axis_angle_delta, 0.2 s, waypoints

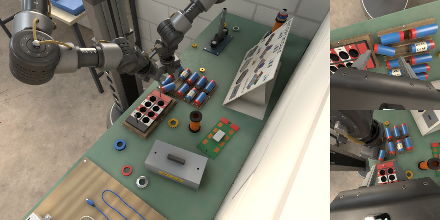R 380 -105 1013, -9 56 -83, 99 17 0, 46. L 339 -12 884, 0 -1 -100, 27 96 -1, 78. Base. Camera 894 -529 1708, -43 38 -82, 70 71 -4

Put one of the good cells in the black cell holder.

right position: 0.0 0.0 0.0; rotation: -0.92 0.38 0.05 0.5
left position: 0.2 -0.1 -3.2; rotation: 0.03 0.85 0.53 0.5
base: 0.0 0.0 -0.1
